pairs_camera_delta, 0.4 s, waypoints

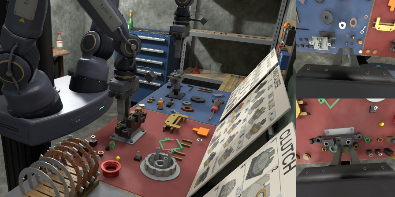R -78 53 811, -8 94 34, -40 29 -87, 23. L 128 -187 1082, -7 94 34, -40 28 -87, 17. Base. Camera 411, 8 -94 -34

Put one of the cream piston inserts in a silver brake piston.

R: position x=+0 y=+9 z=+3 rotation rx=+0.0 ry=-0.1 rz=+0.0 grip=-9 | L: position x=+0 y=+0 z=+0 rotation rx=+0.0 ry=-0.2 rz=+0.2 | base forward=+1 left=+0 turn_left=+0.0
